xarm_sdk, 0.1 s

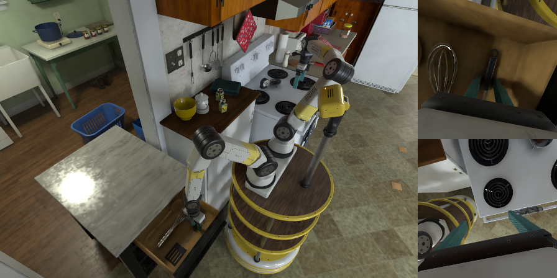R 170 -522 1189, 0 0 -100, 0 -100 0, 110. L 251 499 757, -7 0 -100, -100 0 7, 35. Camera -155 933 1992, 42 -58 -69, -81 -58 -1
right.set_servo_cartesian([169.9, -522.5, 1189.0, 180.0, 0.1, 0.0])
right.set_gripper_position(850)
left.set_servo_cartesian([250.8, 499.2, 757.3, 176.2, -0.1, -90.0])
left.set_gripper_position(267)

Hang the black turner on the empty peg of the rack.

right.set_servo_cartesian([169.8, -522.5, 1189.0, 180.0, 0.1, 0.0])
left.set_servo_cartesian([250.6, 499.1, 757.6, 176.3, 0.0, -90.0])
left.set_gripper_position(0)
